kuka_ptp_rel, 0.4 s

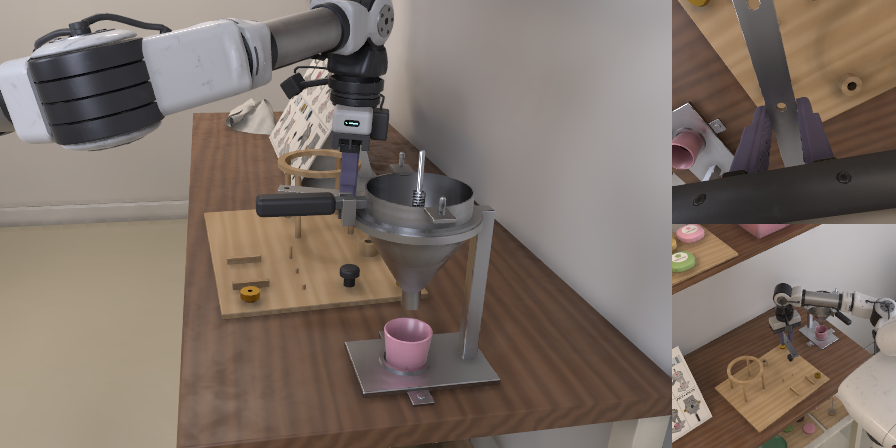R joints 55 101 -83 98 -77 97 -119, 741 -39 139, -4 1 -100, 27 96 0, 24. Torso joints 632. Camera 554 -842 429, 19 90 -38, 98 -20 2

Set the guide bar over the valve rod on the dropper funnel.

PTP_REL {A1 2.09, A2 6.60, A3 5.47, A4 -5.07, A5 6.40, A6 5.09, A7 10.91}
GRIP(0.0)
